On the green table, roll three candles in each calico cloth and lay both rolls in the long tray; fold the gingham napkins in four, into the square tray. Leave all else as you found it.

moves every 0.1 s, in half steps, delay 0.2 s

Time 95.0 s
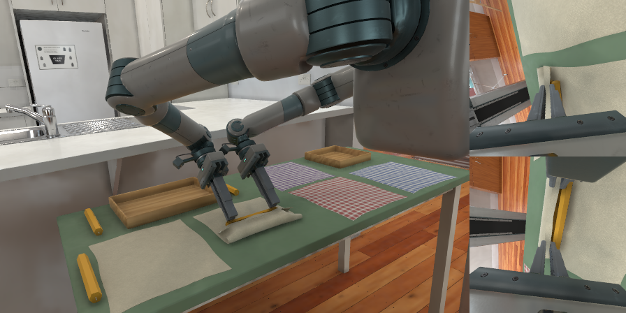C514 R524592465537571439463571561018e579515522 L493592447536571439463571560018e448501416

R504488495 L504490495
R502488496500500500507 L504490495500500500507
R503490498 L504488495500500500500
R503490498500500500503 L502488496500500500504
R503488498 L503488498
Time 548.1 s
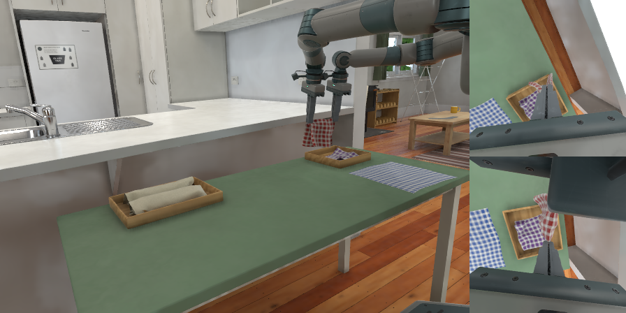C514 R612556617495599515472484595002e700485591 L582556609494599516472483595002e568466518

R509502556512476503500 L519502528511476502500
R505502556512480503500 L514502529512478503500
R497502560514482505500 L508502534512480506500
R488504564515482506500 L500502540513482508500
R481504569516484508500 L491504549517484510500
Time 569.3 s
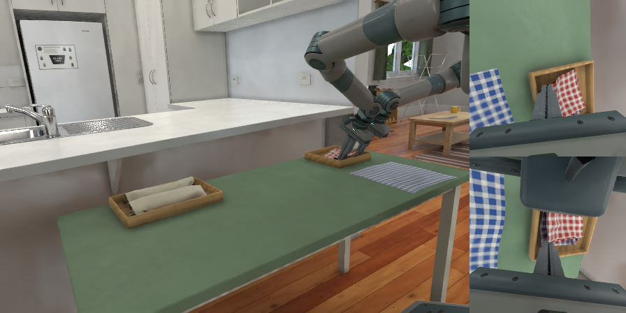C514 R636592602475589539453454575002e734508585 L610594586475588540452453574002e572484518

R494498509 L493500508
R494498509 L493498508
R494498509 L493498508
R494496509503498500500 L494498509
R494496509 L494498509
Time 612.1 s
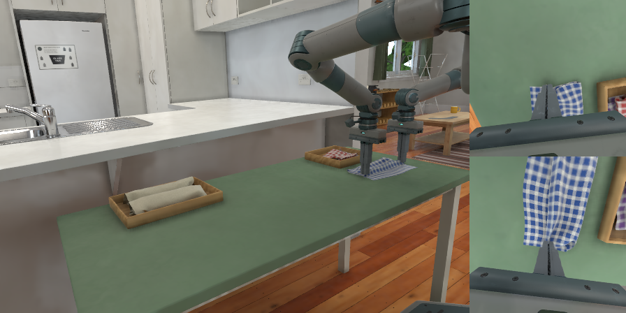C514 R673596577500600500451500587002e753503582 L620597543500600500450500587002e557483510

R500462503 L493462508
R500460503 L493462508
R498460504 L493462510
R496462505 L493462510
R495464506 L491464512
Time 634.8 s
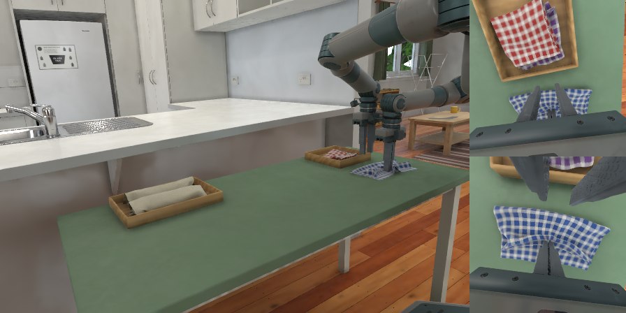C514 R649600557500600501587500550002e730524578 L636588580502600496587500549036e584486523

L516522471470500483500
L516520471474500485500
L514518472478500487500e538536501
L512516473480500490500
L512516476483500490500
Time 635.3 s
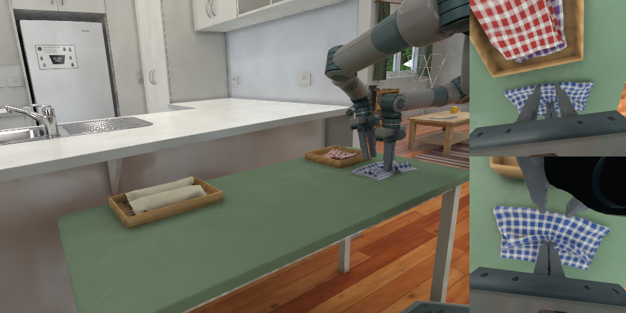C514 R649600557500600501587500550002e730524578 L639592575514596476587500549036e591496522

R502502499 L512514479487500492500
L508514481491500494500
L506514485
L503514490
L502512493
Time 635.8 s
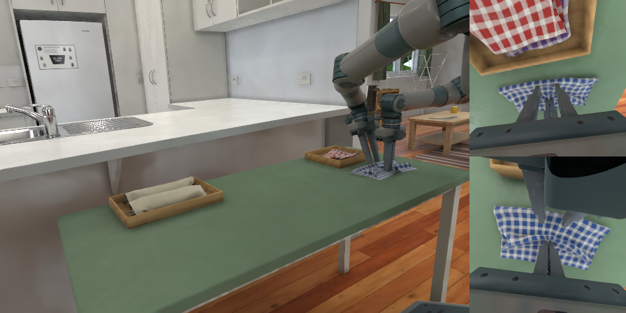C514 R649600557500600501587500550002e730524578 L641596571519592466587500549036e595500522

L501508494500500500497
L499504496500500500496
hold
L499500498500500500503
L500498497
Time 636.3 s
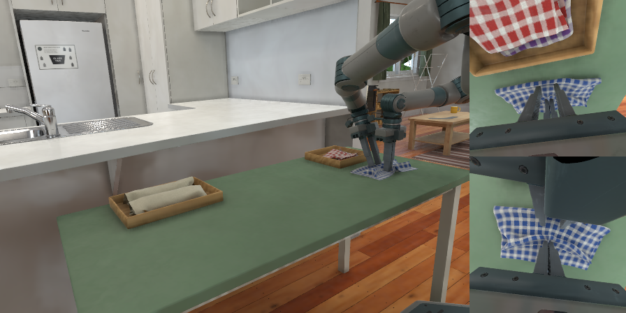C514 R649600557500600500587500550002e730524578 L642598570520591465587500549032e597503522

hold
hold
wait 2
L499500496
L499502496
L501506494
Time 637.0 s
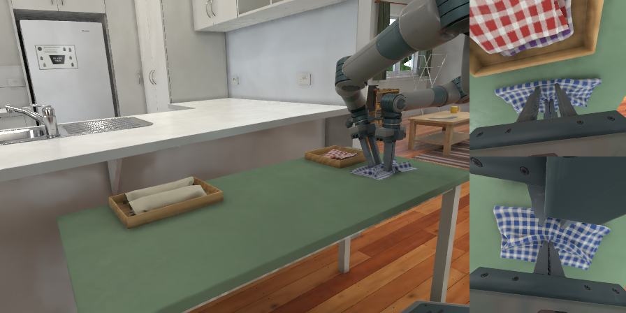C514 R649600557500600500587500550002e730524578 L642598570520591465587500549035e597503522

L501508494
L502508493
L501508494
L501508494
hold
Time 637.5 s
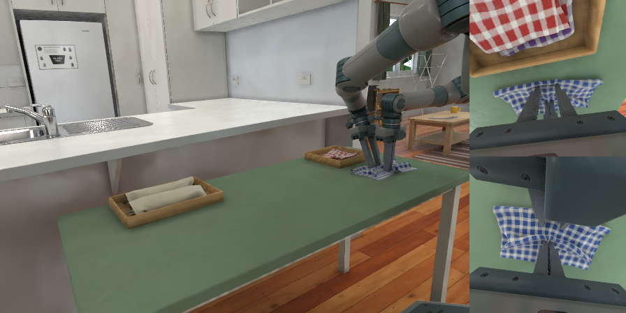C514 R649600557500600501587500550002e730524578 L642599569520591465587500549035e597503522

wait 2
R500502497499500498510
hold
R500500497
R500500497500500500500 L499506496
R500500497500500500510
hold
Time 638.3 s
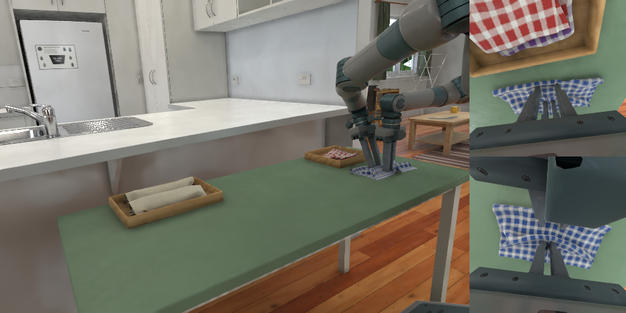C514 R649600557500600500587500550012e730524578 L642599569520591465587500549035e597503522

hold
hold
R502500499500500500510
hold
hold
hold
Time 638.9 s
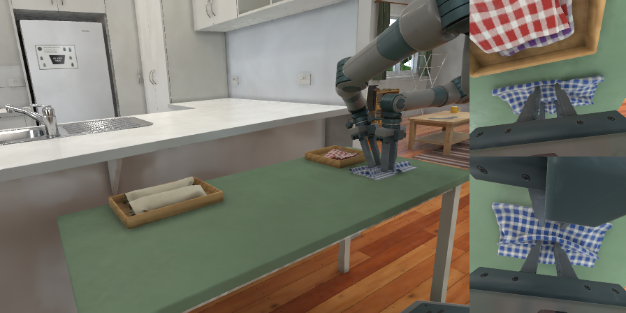C514 R649600557500600500587500550031e731524578 L642599569520591465587500549035e597503522

R500500497
R502500493
R504500489
R506500488
R506500488
R506500488
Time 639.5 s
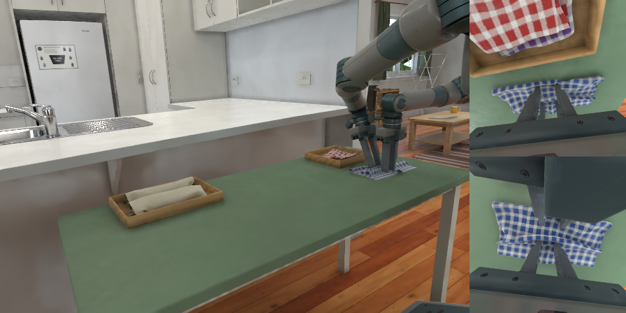C514 R649600556500600500587500550031e731524577 L642599569520591465587500549035e597503522

R505500486
R505500486
R505500486
R506500488
R506500488
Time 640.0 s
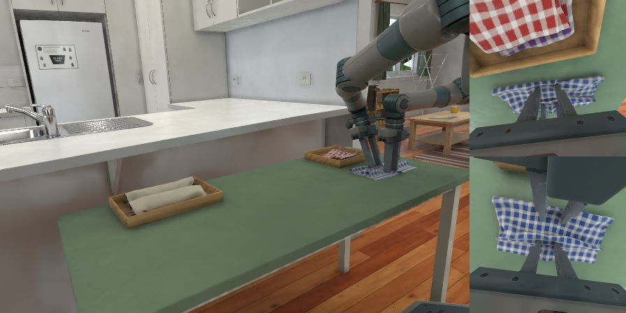C514 R651600554500600500587500550031e732525577 L642599569520591465587500549035e597503522

R506500488
R505500486
R505500486
R505500486
R506500488
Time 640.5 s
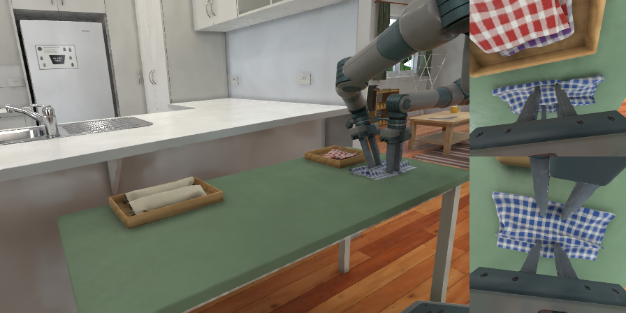C514 R652600552500600500587500550031e732526576 L642599569520591465587500549035e597503522

R506500488
R506500488
R504500489
R504500492
hold
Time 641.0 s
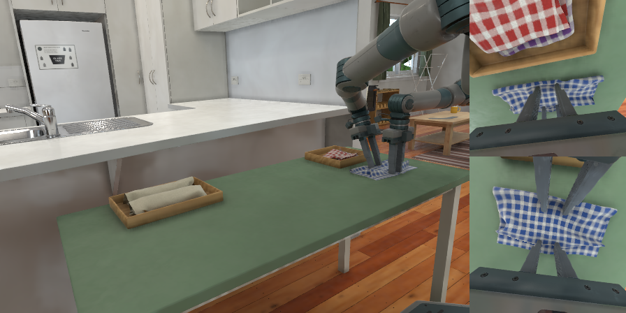C514 R653600549500600500587500550031e733526576 L642599569520591465587500549035e597503522

hold
hold
L499498498504500502500
L497498500509500506500
L496494501516500508500
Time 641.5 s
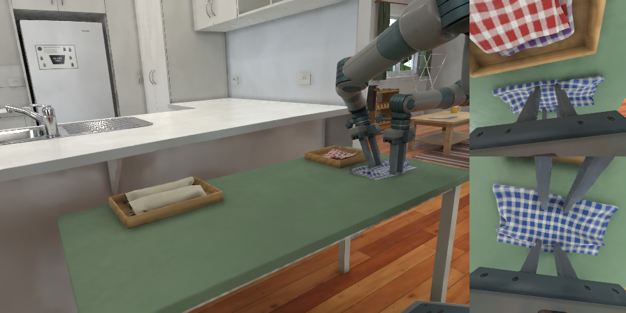C514 R653600549500600500587500550031e733526576 L642599569520592465587500549035e597503522

L494490502521500512500
L494492505525500514500
L495496506528500514500
L495498506529500516500
L496502505528500514500e480468503
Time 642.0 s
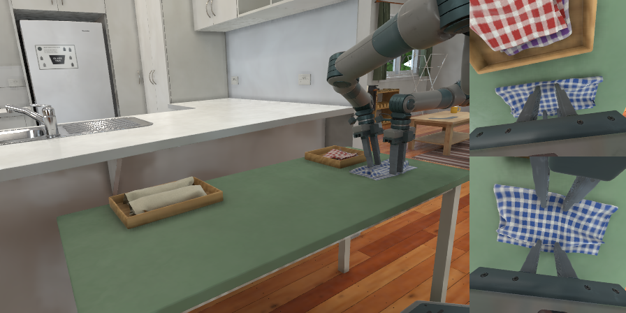C514 R653600549500600500587500550032e733526576 L641599571512597479587500549035e589498521

L496504505523500510500
L498508501516500508500
L497508500512500506500
L499508498508500504500
hold
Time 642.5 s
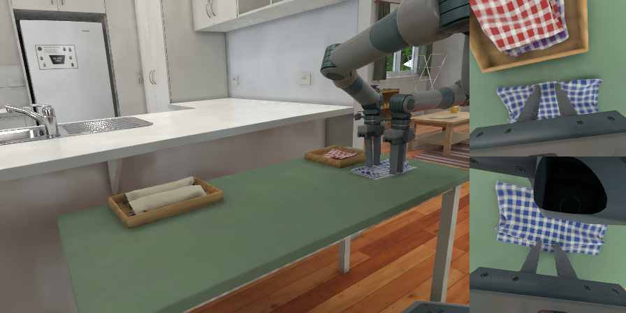C514 R653600549500600500587500550032e733526576 L640600572504600494587500550035e585493522

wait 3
R500502500
L500502497
hold
L500504497
R500504500 L500504497500502500495
hold
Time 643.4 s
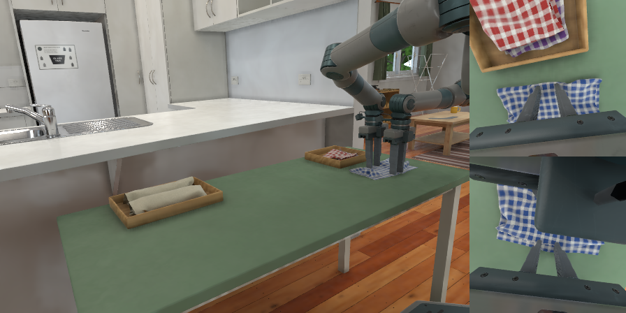C514 R653600549500600500587500550032e733526576 L640600572503600496587500550035e586493522

hold
R500502500 L500502497
R500502500500500500494 L500502497500500500496
L500504497
hold
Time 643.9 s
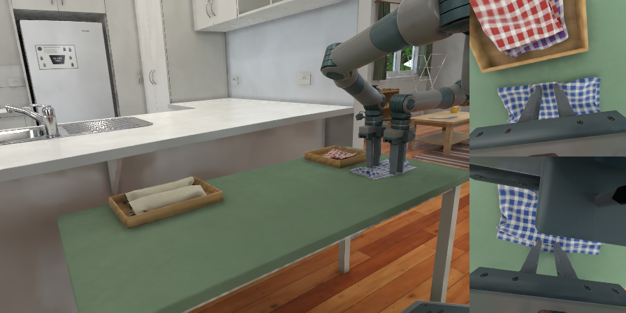C514 R653600549500600500587500550028e733526576 L640600572502600496587500549027e586493522

hold
R499502498500502500497 L500502497499500498495
hold
R499504498
L499504496
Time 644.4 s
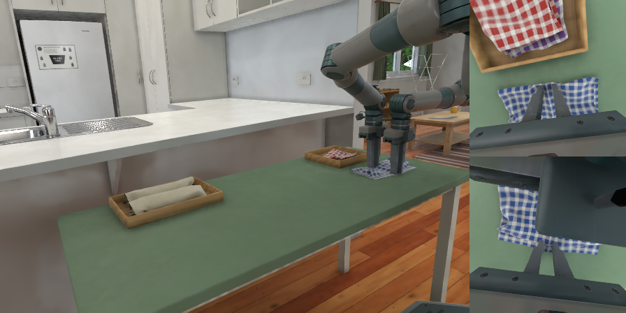C514 R653600549500600500587500549023e733526576 L640600572502600495587500549023e586493522

R499502498500500500493 L499504496500500500494
hold
hold
hold
R499502498500500500496 L499502496500500500495
hold
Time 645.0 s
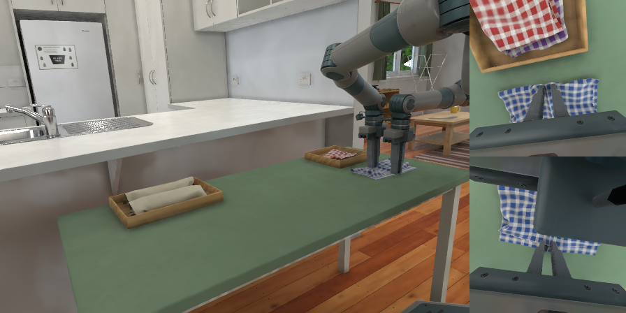C514 R653600549500600500587500549017e733526576 L640600572502600496587500549018e586493522

hold
hold
R502502499500500500494 L500504497500500500495
hold
R500502497500500500504
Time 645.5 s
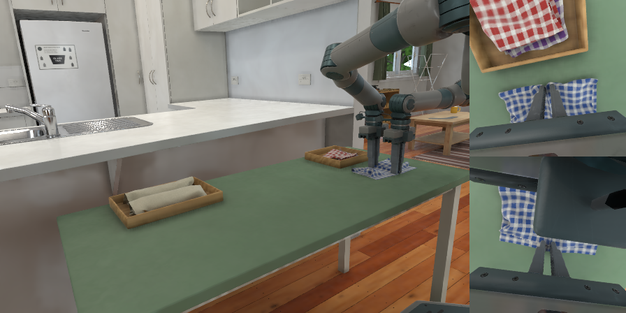C514 R653600549500600500587500549005e733526576 L640600572502600496587500549007e585493522

hold
R499504498500500500495 L499502496499500498495
hold
R500502500
L500504497
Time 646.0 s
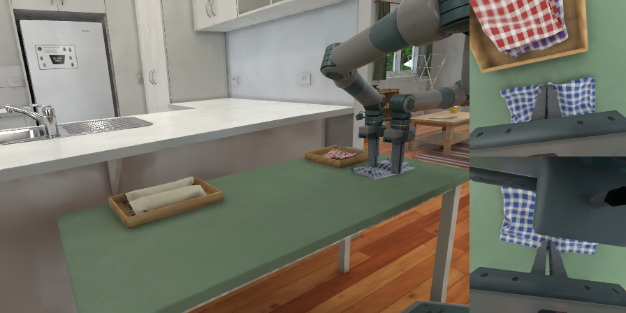C514 R653600549500600500587500549002e733526576 L640600572503600496587500549002e585493522

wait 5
R500500500502500499500 L499502496500500500500
L498500497501500502500
R500496500503500500500 L499496498
R500492500504500502500 L499492498502500503500
R502488499 L499488498
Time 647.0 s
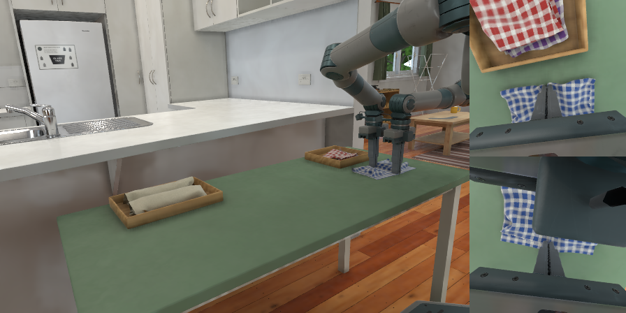C514 R653600549500600501587500550002e733526576 L640600572502600496587500549002e585493522

R500484497503500500500 L499484498
R499482498 L499482498
R499480498 L499480498
R499478498 L500478497
R500474497 L500474497
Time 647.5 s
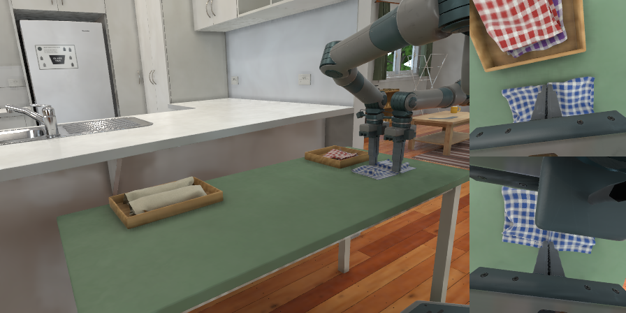C514 R653598549499600502587500550002e733526576 L640598572501600497587500549002e585490522

R500472497 L500472497
R500470497 L498470497
R499468498 L498468497
R499466498 L499464498
R499464498 L499464498
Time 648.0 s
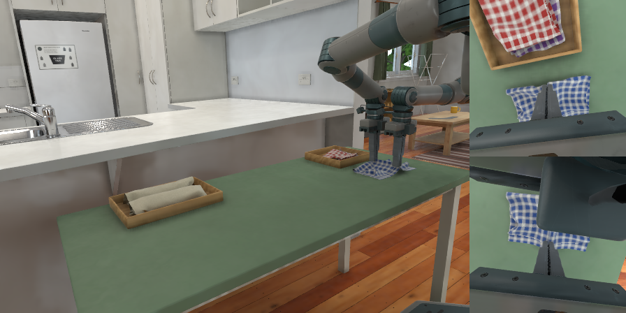C514 R654592549499600502587500550002e733524577 L640592572501600497587500549002e583487522

R499462498 L500462497e498474504
R500460497 L499462498
R499458498 L499458498
R499454498 L497454500500498500500
R497450500 L497448500
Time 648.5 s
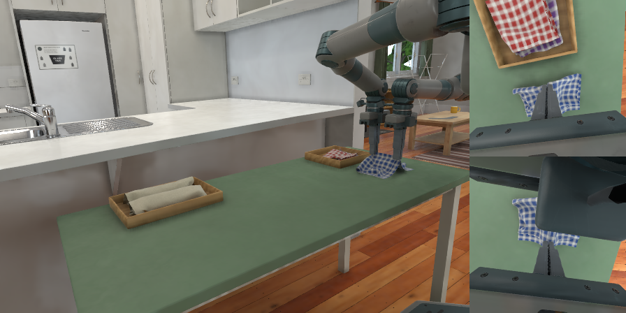C514 R654585549499600502587500550002e732521579 L640585572501600497587500549002e582481523

R498446501 L498444501
R498442501500498500500 L497442502500498500500
R497438502 L497438502
R498438501e487464520 L496438501500498500500e493460500
R497440502500498497500e484462522 L494438502
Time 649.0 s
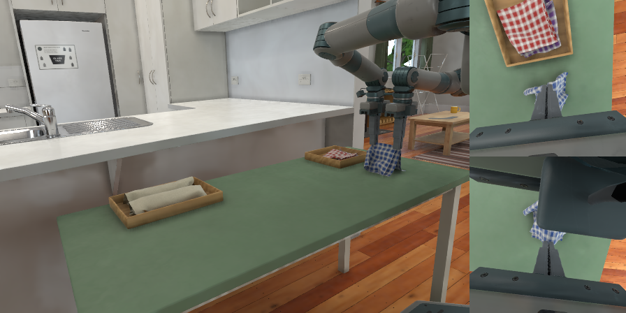C514 R653574550499600502586500550002e731516582 L640574573501600497586500550002e579475523

R497442502e485450526 L494440502500498500500
R497444502499496498500e488442527 L495444504
R498448501e492446523 L497448502500498500500
R498454501 L497456502
R500462500500498500500 L497462500500498500500
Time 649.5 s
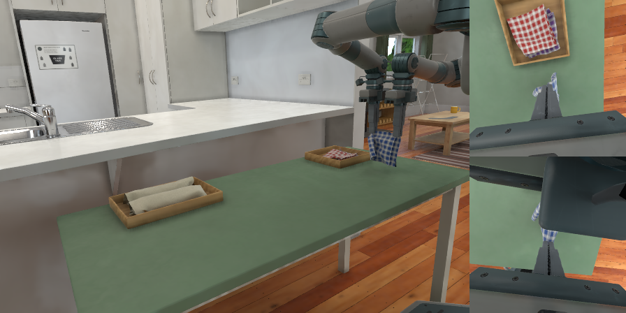C514 R652563551499600503586499552002e728508586 L639563574501600497586500551002e578468522

R500470500 L497470500
R499480498 L497478500
R499488498
hold
hold
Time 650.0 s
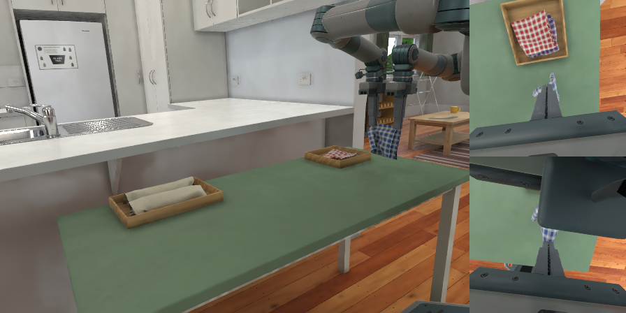C514 R653557552499600502585500552002e727502588 L639557574501600497585500552002e577463522

hold
hold
hold
hold
hold
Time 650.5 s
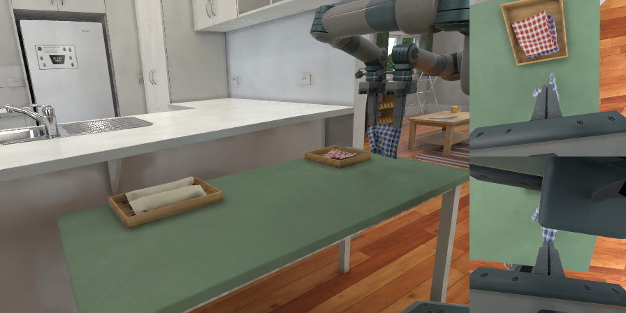C514 R652556552499600502585500552002e727502589 L638556574501600497585500552002e577463522

hold
hold
hold
hold
hold
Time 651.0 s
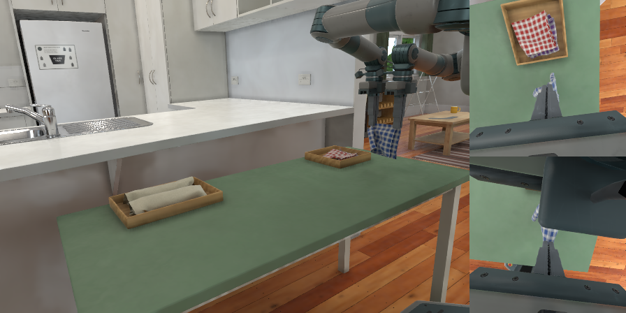C514 R652556552499600502585500552002e727502589 L638556574501600497585500552002e577463522

R497496502500498500500 L494494502501496502500
R492492509500494500500 L485492506501492502500
R484488522500486500500 L472488516503486500500
R477486532500480500500 L460486523502480499500
R469484543500476500500 L450482530502474499500
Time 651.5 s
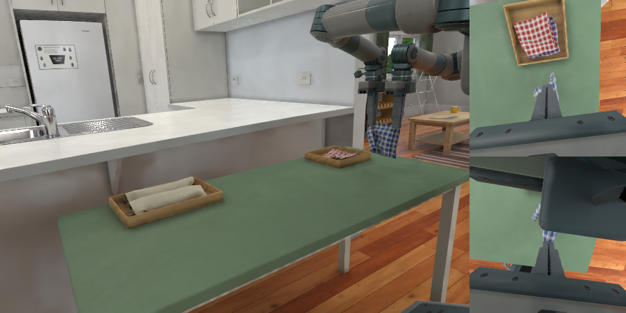C514 R652556553499600502584500554002e727502589 L637556575501600497584501554002e577463522

R467482550500472500500 L445482533500472500500e488494494
R468482554500470500500 L445482536501470502500
R469484556501468502500 L445484536501470502500
R469488556501470502500 L449488535503470500500
R471490554503470500500 L451490534503468500500
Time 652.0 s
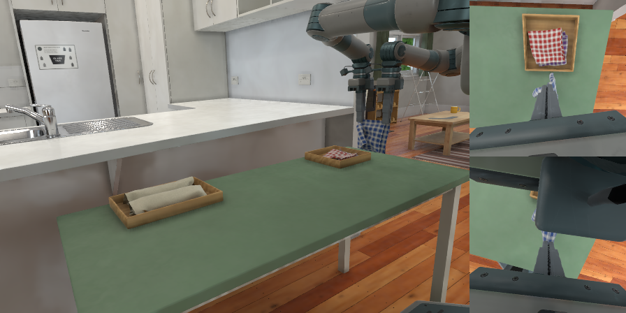C514 R645553564499600501571500570002e725497590 L626553583502600498571500570002e573462520

R472492556502468499500 L452492533503468500500
R473494558503468498500 L452492533503468500500
R473494560503466498500 L454492535502468499500
R472494563504466499500 L454492535503466498500e502508503
R472494563504466499500 L455494533504466499500e503502500
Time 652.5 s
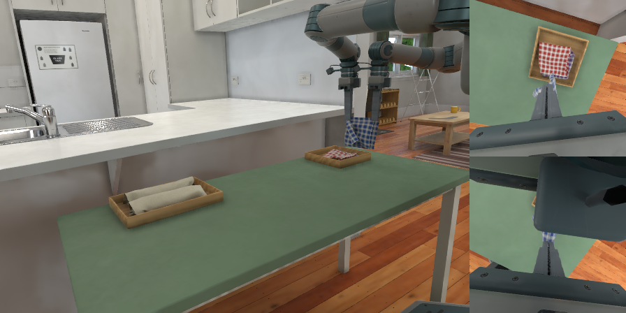C514 R639551576499600502554499584002e722493591 L616551591503600500553499585002e572463520

R472494563504466499500 L457494532504466499500
R472496563504466499500 L460496533504466499500
R474496562504466499500 L462496533504466499500
R474498559504468499500 L464498532504468499500
R473498558504468499500 L466496531504470499500
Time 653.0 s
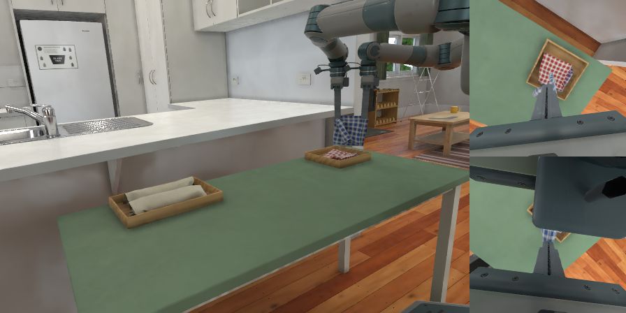C514 R633551589498600503532497595002e719490592 L608551598504600502531497595002e572464520

R473498555506470498500e474486502 L468496527504470499500
R473498555507470500500e474486502 L469498526507470500500
R475498554509472498500e474484502 L471498524507470500500
R474498552510472500500 L472498523510470500500
R474496552510472500500 L474498525510472500500
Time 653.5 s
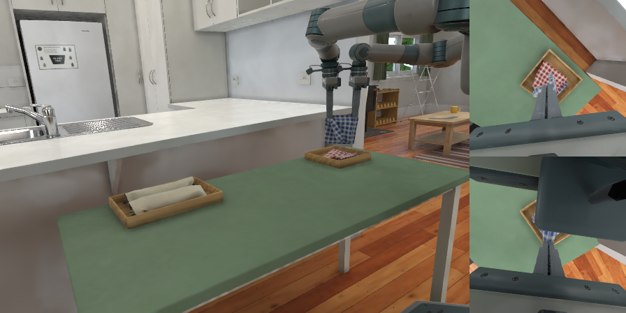C514 R628551601498600506510494599002e714488592 L601551605504600507510493599002e573465520

R475498551510472500500 L475498524510472500500
R474498552510472500500 L474500525510472500500
R472498553511472502500 L474500525510472500500
R471498554511472502500 L472500526511472502500e512502506
R472498556512472503500 L472498526510474503500e516506508
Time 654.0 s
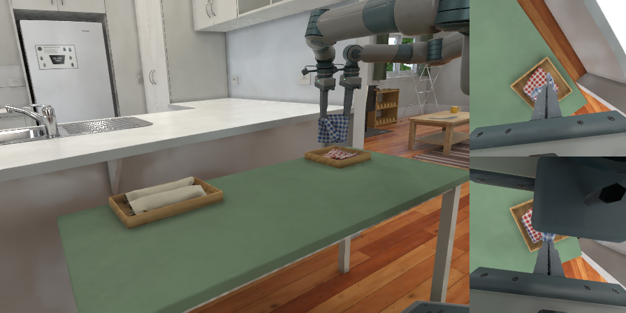C514 R622551613496599512490488599002e709486593 L596551610502599514490487599002e573466520

R469498558512472503500 L471498532511472504500e522506506
R468500561515472504500 L472500533514472505500
R465502566516472505500 L470502540515470506500
R464504569518470507500 L471502542518470507500
R463504570519472508500 L472504543518470507500
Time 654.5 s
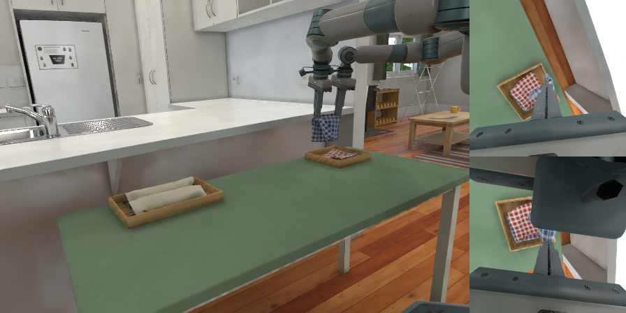C514 R617551624492598518473480594002e706485592 L591551617497598520473480594002e575466521

R464506569520472507500 L472504543520472507500
R465506564522476509500 L472506543520476507500
R467506560522480509500 L473506540519480508500
R468508554519486508500 L473508538517484510500
R467510550517488510500 L475508536517488510500
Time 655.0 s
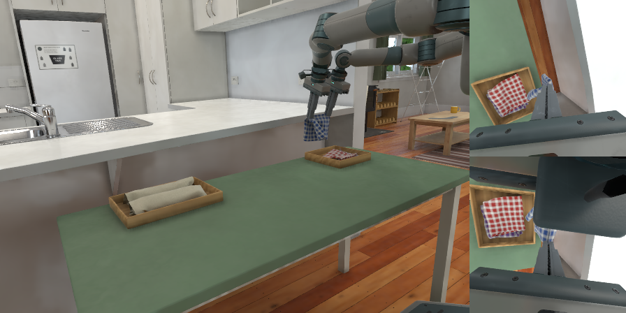C514 R608553640482594529456466583002e701486591 L584553627486594532455466583002e580470523

R469512546517492510500e478512494 L474512535517490510500
R471514542514494509500 L475512534517492510500
R478516534513496508500 L479516526513494508500
R484518525510496507500 L484518519510496507500
R490524513 L488522511
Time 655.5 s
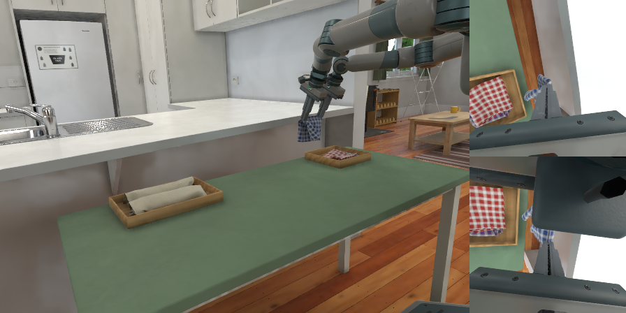C514 R602556650474589537453455576002e698488590 L579556635478589540452454575002e586475525

R493528508505498504500 L494526505505498504500
R497532502504500502500 L497532500
R497538500 L496536498504500502500
R499540498503500500500 L499538496
R499538498503500500500 L499536496
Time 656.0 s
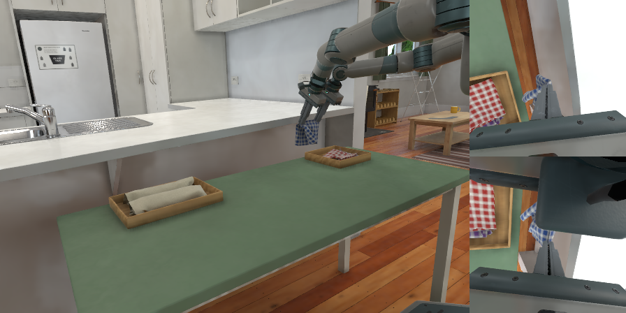C514 R601562652471587540454451574002e697492590 L578562638476587543452451573002e590480526

R499528498 L500530493
R500522497 L500520493
R500510497501500502500 L501510492
hold
L500498490501498502500
